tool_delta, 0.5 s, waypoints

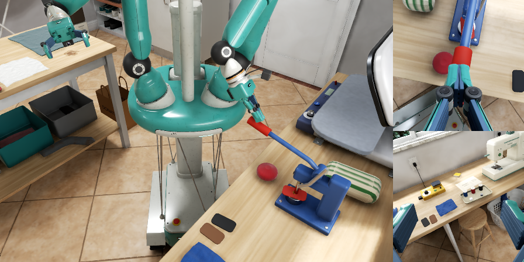R -369 360 792, 42 17 -89, -90 15 -40, 96. L 198 568 744, 52 79 -31, -50 -1 -87, 0. Camera 858, 0 64 77, 100 0 0

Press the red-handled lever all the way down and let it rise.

R501501501 L554506474501498501500
